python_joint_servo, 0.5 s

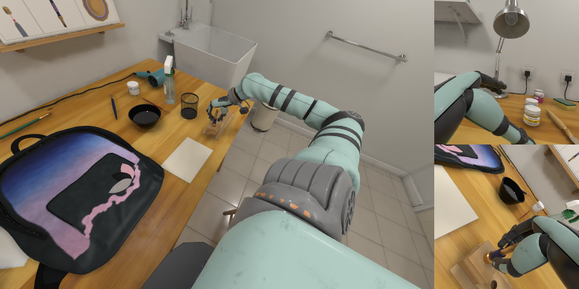R joints -28 78 33 104 115 -61 -11, 388 -524 97, -1 -1 -100, 93 36 -1, 16, tips 12 25 104, 19 53 105, 5 54 105. L joints -48 52 25 124 46 16 58, 341 449 119, 74 -52 -43, -67 -62 -41, 81, tips 13 10 103, 18 -89 104, 3 -89 105. Torso joints 171. Base. Head -55 43. Camera 150 -68 532, 26 -60 -76, -80 -57 18
right.servo_j([-0.486, 1.364, 0.585, 1.810, 2.009, -1.066, -0.191])
right.gripper.move(0.016)
right.move_thumb(0.012, 0.025, 0.104)
right.move_index(0.019, 0.053, 0.105)
right.move_middle(0.005, 0.054, 0.105)
left.servo_j([-0.831, 0.908, 0.428, 2.172, 0.806, 0.278, 1.009])
left.gripper.move(0.081)
left.move_thumb(0.013, 0.010, 0.103)
left.move_index(0.018, -0.089, 0.104)
left.move_middle(0.003, -0.089, 0.105)
torso.move(0.171)
base.move(0.000, 0.000, 0.000)
head.move(-0.960, 0.749)

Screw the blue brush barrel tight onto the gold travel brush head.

right.servo_j([0.083, 1.448, 0.135, 1.377, 2.689, -1.881, -0.994])
right.gripper.move(0.019)
right.move_thumb(0.013, 0.024, 0.105)
right.move_index(0.020, 0.055, 0.105)
right.move_middle(0.006, 0.055, 0.106)
left.servo_j([-0.833, 0.908, 0.433, 2.176, 0.808, 0.277, 1.010])
torso.move(0.170)
head.move(-0.959, 0.748)
